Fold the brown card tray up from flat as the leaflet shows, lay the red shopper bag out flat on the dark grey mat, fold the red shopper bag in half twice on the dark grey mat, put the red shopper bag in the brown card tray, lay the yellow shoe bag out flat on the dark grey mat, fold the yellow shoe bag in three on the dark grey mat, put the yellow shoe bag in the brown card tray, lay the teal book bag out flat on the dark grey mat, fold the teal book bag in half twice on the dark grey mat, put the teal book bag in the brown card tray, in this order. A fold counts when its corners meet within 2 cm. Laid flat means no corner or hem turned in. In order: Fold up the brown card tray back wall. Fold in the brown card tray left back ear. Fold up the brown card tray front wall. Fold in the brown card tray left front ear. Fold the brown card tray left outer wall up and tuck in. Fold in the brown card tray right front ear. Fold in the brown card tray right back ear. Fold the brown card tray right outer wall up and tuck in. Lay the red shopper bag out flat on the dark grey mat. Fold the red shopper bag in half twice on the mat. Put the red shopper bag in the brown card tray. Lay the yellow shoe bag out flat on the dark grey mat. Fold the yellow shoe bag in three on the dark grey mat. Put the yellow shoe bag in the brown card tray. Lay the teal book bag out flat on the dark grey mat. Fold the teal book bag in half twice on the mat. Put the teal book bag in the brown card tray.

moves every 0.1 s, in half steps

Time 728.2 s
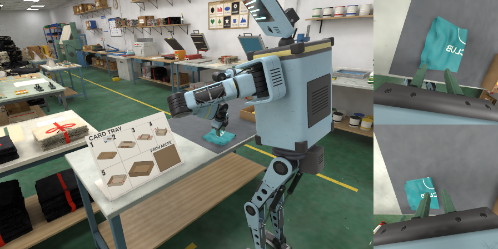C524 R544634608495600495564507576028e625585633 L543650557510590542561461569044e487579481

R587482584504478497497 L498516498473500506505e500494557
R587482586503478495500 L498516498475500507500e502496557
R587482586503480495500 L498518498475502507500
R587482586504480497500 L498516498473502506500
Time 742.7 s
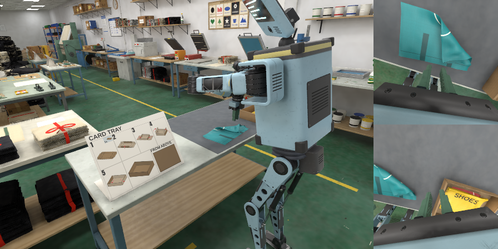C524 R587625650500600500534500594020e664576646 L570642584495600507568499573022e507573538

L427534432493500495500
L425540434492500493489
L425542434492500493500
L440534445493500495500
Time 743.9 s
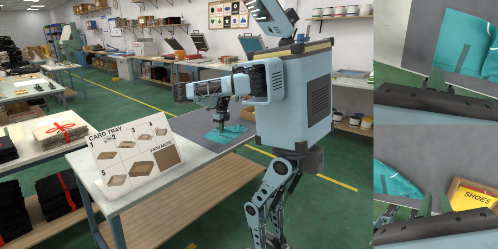C524 R583631635500600500535500594020e660580645 L544652560500600500568500573000e491575510

R477538401 L476498474
R478540404498502500509 L479500476
R478546413 L487500486
R479554419500502500509
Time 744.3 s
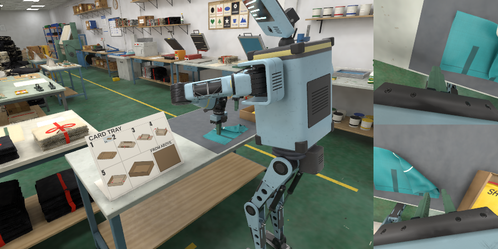C524 R579638616500600500536500593029e651588641 L540652556500600500568500573000e488574503

R480560422 L500500500
R481558426500502500509
R481558426
R481554428
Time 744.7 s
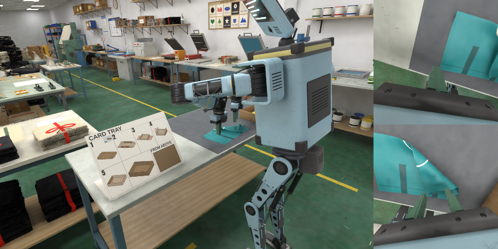C524 R574653597501600500537500593046e641597635 L540652556500600500568500573000e488574503

R489534455
R495510487
hold
hold
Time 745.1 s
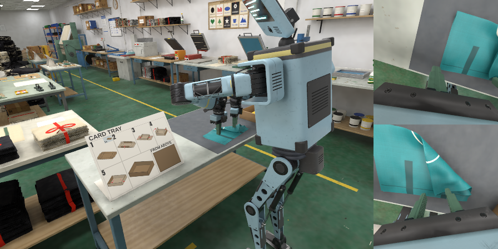C524 R572657591500600500537500593046e638600632 L540652556500600500568500573000e488574503

hold
R500500500
R500514500500502500500
R496540499500504500500
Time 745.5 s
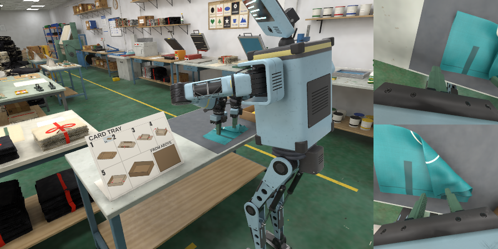C524 R572659591500600500538500593046e638601632 L540652556500600500568500573000e488574503

R495554497500504500500
R497550496
R498538498
R500526500
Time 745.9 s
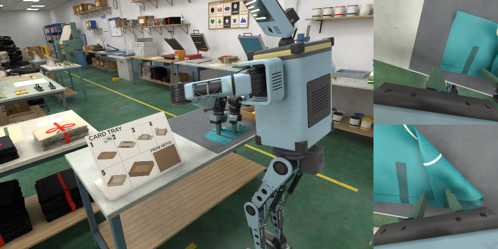C524 R571668591500600500539500592046e638605629 L540652556500600500568500573000e488574504

R500514500
R500506500
hold
hold
R501504504500500500495
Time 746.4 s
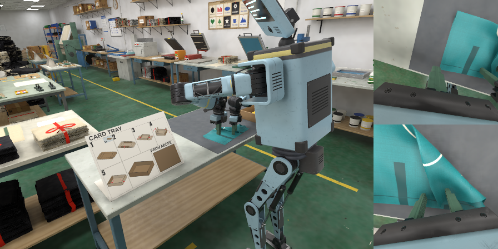C524 R571670591500600500539500592046e638606628 L540652556500600500568500573000e489574503

R504504507500500500487
R504504509
R504504507500500500490
R504504509500500500490
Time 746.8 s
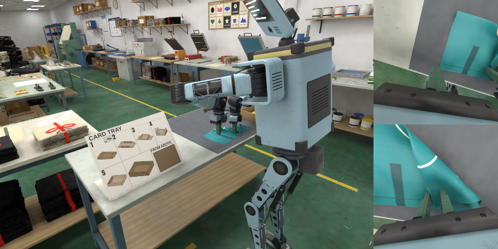C524 R572670593500600501539499592023e639605629 L540652556500600500568500573000e489574504

R504504507500500500490
R504504509
R504504509500500500493
R506504511502500498493
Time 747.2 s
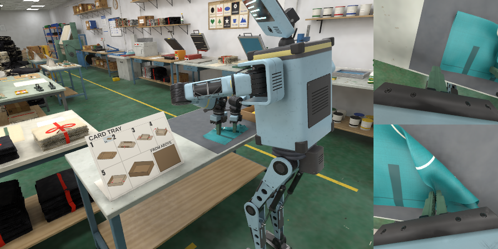C524 R572670594500600501539499592006e640605630 L540652555500600500568500573000e488574503

R507504513504500497500
R504504511504500497500
R504502509504502499500
R503502505504502499500
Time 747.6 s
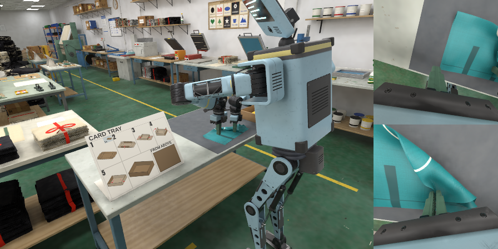C524 R573670596501600503539496592004e640604630 L540652556500600500568500573000e488574503

R503500504
R503484504e498486509
R500466502498500500495
R500454500
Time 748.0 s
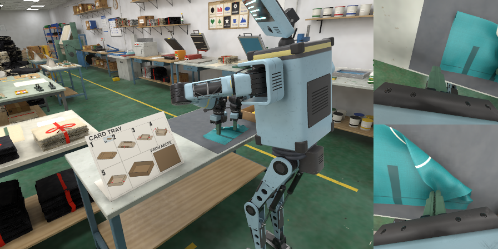C524 R573665596501600504540496592002e640602632 L540652556500600500568500573000e488574504

R500458500
R500474500
R500492500
hold
hold
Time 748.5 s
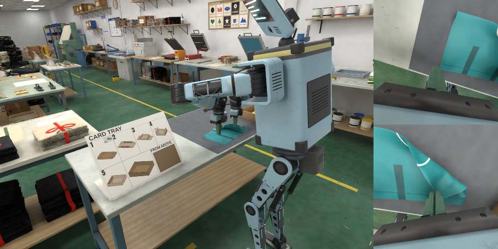C524 R573661596502600503540496592002e640600633 L540652556500600500568500573000e488574503

R495480524491474498500
R490464549483448495500
R487462556479440496500
R489474547479440496500
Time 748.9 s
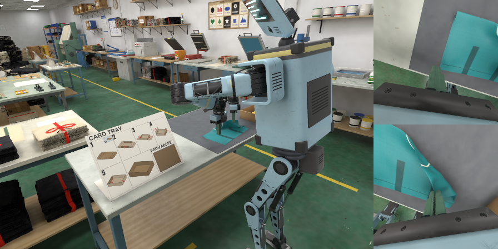C524 R572656603504600496516504599002e641594637 L540652556500600500568500573000e488574503

R489488545479438496500
R489500543479438496500
R490514541481440496500
R491526543481440496500
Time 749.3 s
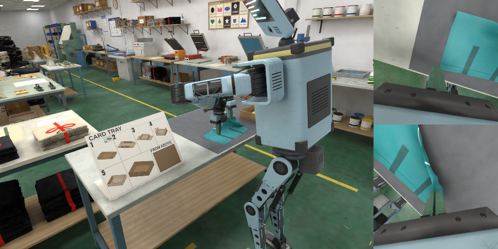C524 R569654614513598482466521591002e638590637 L540652556500600500568500573000e488574504

R491540543481440496500
R491548543483440495500
R493550536487456499500
R494542530494476499500
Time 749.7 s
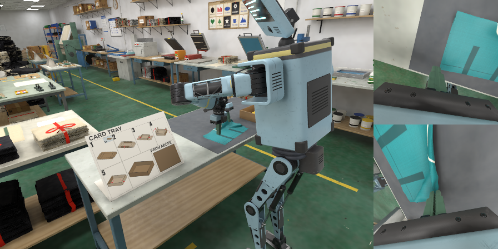C524 R567664623524594476434534567002e629592632 L540652556500600500568500573000e488574504

R497524517498490500500
R499508504
hold
hold
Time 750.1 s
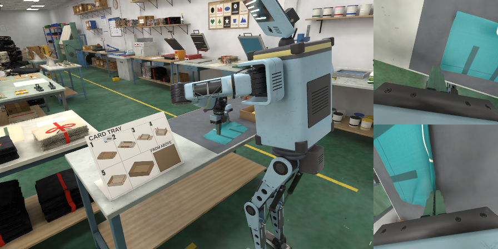C524 R567667625525594477431534564002e627593631 L540652556500600500568500573000e488574504

hold
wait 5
R500500500500500500510
R500500500500500500507
hold
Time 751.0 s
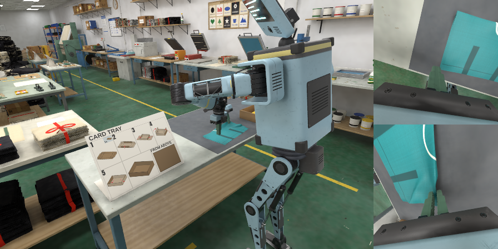C524 R567667625525594477431534564008e627593631 L540652556500600500568500573000e488574504

hold
R500498500500500500507
hold
R495496505500500500506
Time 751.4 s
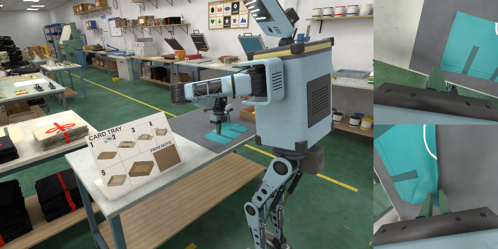C524 R567667625525594477431534564019e627593631 L540652556500600500568500573000e488574504

R483492516
R476478521500500500517
R481444516
R493418508502506500511
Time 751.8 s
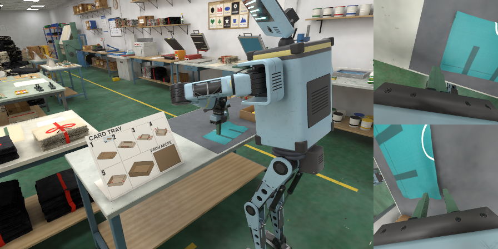C524 R563658629525594477432534565042e624590630 L540652556500600500568500573000e488574503

R507424503506524501500
R516448499510544500500
R518470498512556500500
R518486500515560501500
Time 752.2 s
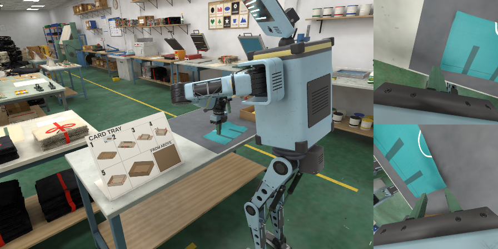C524 R566648629517596478458527586044e632585637 L540652556500600500568500573000e488574503

R522494499516566501500
R524494499516572501500
R524494499518574500500
R525494501518574500500
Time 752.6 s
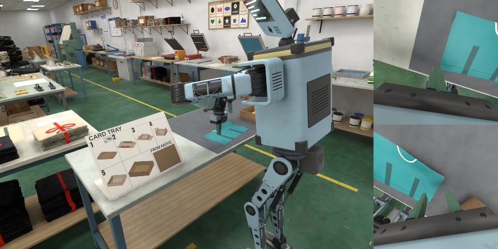C524 R571646628506599485509514599044e644585641 L540652556500600500568500573000e488574503

R525494501518574500500
R527494503518576500500
R527494503518574500500
R523496501515564501500
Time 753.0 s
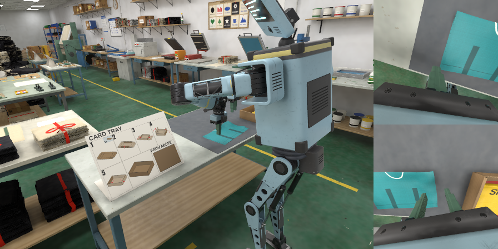C524 R577645629501600498560502580044e652585643 L540652556500600500568500573000e488574503

R513498501508538500500
hold
hold
hold
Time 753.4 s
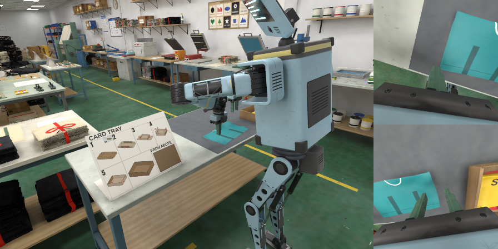C524 R578645629500600500568500573044e654585643 L540652556500600500568500573000e488574503

L527520521
L553540538e527530570
L555548540
L541546528
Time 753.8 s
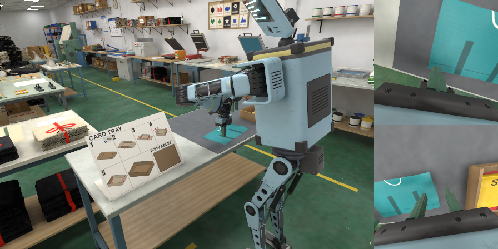C524 R578645629501600500568500573044e654585643 L549661563500600499568501573000e493579515

R500498498 L521544514
L507542503
L500532500
L500520500
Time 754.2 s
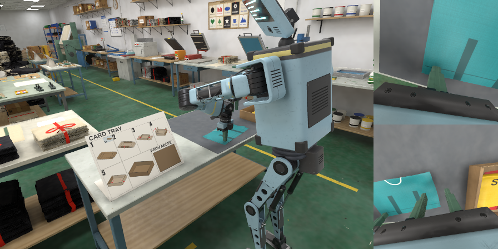C524 R578645629500600500568500573044e654585643 L551669564500600499568500573000e496585518

L500510500
L500504500
hold
hold
L500502500
L500506500
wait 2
